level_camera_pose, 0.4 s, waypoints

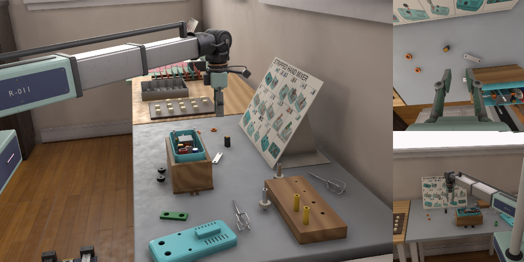R 53 410 1240, 0 100 0, 7 0 -100, 32. Base. Camera 562, -2 36 93, 100 5 0
R513603560500600500507500400032 B500500500

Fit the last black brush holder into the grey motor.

R520620571500600500550500413032
